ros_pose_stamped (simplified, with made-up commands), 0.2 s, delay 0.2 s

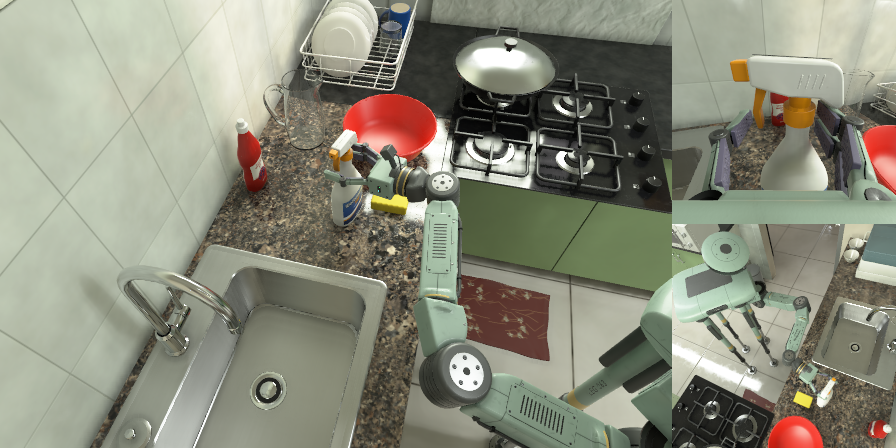R 368 -780 1032, 50 -86 -11, -87 -50 -1, 80. Camera 701 -143 1764, -26 -54 -80, -87 49 -4
pose: {position: {x: 0.3680, y: -0.7796, z: 1.0317}, orientation: {x: 0.645, y: -0.374, z: 0.578, w: 0.331}}
gripper: {position: 0.0800}

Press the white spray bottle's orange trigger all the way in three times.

pose: {position: {x: 0.3638, y: -0.7717, z: 1.0298}, orientation: {x: 0.646, y: -0.374, z: 0.578, w: 0.332}}
gripper: {position: 0.0801}
